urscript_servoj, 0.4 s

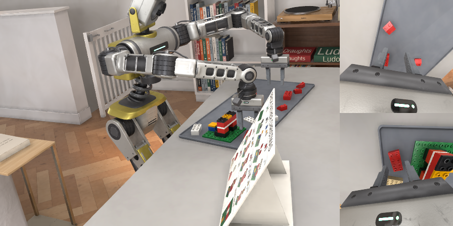R joints 94 7 -111 60 -76 74 -57, 540 -37 57, 0 -1 -100, -95 -30 0, 46. L joints 102 53 -108 89 98 -81 -43, 489 301 113, 0 -1 -100, -98 -22 0, 46. Torso joints 352. Base. Camera 1234 -1235 717, -62 69 -38, 77 62 -13
servoj([1.6419, 0.1153, -1.9456, 1.0410, -1.3188, 1.2996, -0.9972]) # right
rq_move(149) # right
servoj([1.7849, 0.9195, -1.8930, 1.5542, 1.7077, -1.4196, -0.7455]) # left
rq_move(149) # left
set_torso([0.352])
set_base([0.000, 0.000, 0.0000])

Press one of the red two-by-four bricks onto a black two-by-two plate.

servoj([1.6349, 0.1218, -1.9481, 1.0478, -1.3266, 1.2847, -0.9995]) # right
servoj([1.6896, 1.0030, -1.9166, 1.3489, 1.6876, -1.3439, -0.9800]) # left
set_base([0.000, 0.000, 0.0001])
